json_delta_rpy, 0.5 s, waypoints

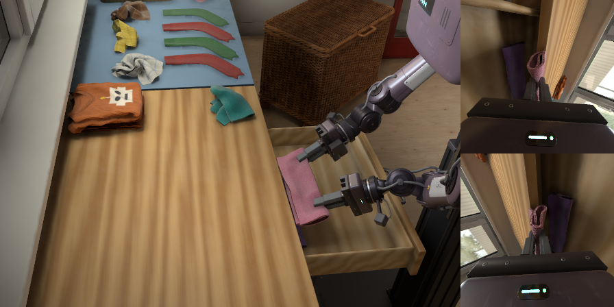R 275 -197 781, 86 21 -47, -48 -1 -88, 9. L 275 -24 781, 86 -21 -47, 48 0 88, 7. Base. Camera 645 842 1717, -12 -75 -65, -99 13 3

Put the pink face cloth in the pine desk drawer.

{"right": {"position": {"x": -25.5, "y": -8.8, "z": -61.7}, "rotation": {"roll": -0.1, "pitch": 12.7, "yaw": 0.0}, "grip": 0.04}, "left": {"position": {"x": -25.6, "y": -8.7, "z": -61.5}, "rotation": {"roll": 0.3, "pitch": 12.8, "yaw": 0.1}, "grip": 0.03}, "base": {"forward": 0.1, "left": 0.1, "turn_left": 0.0}}
